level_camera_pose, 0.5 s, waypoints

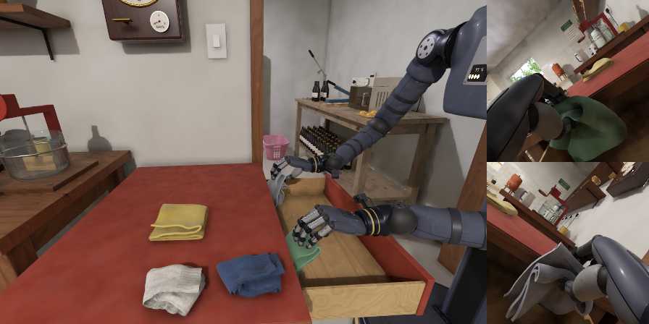R 119 358 771, -75 66 -3, -66 -75 -3, 9, tips 15 37 123, 22 60 126, 4 61 126, -13 54 121, -27 55 109. L 131 360 439, -74 67 -3, 67 74 3, 8, tips 14 -36 124, 21 -58 126, 4 -60 126, -12 -56 122, -28 -52 109. Base. Camera 1161, -1 35 94, 100 3 0
R530589443425566497434425497009t500500500i500500500m500500500r500500500l500500500 L533590360426567497567574503008t500500500i500500500m500500500r500500500l500500500 B500500500

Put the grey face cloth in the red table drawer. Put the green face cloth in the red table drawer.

R542600443438579498421438496000t502518493i498487495m500493497r501498499 L544602360441581498581559503000t503478492i500515495m501509496r500503499
